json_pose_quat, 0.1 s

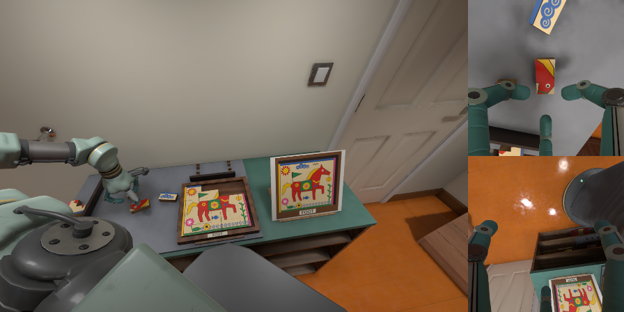R 266 -382 1098, 0 0 -100, 0 100 0, 142, tips 0 -82 147, 71 41 147, -71 41 147. L 206 582 848, 0 -1 -100, -5 -100 1, 47, tips 0 31 133, 28 -16 133, -27 -16 133. Base. Camera 93 44 1417, 63 39 -67, 52 -85 0
{"right": {"position": [0.266, -0.382, 1.098], "rotation": [0.001, -0.002, -1.000, 0.000], "gripper": 0.142, "thumb": [0.000, -0.082, 0.147], "index": [0.071, 0.041, 0.147], "middle": [-0.071, 0.041, 0.147]}, "left": {"position": [0.206, 0.582, 0.848], "rotation": [0.003, 1.000, -0.027, -0.002], "gripper": 0.047, "thumb": [0.000, 0.031, 0.133], "index": [0.028, -0.016, 0.133], "middle": [-0.027, -0.016, 0.133]}, "base": [0.000, 0.000, 0.000]}

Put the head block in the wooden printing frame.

{"left": {"position": [0.204, 0.585, 0.847], "rotation": [0.000, 1.000, -0.025, -0.004], "middle": [-0.027, -0.017, 0.133]}}
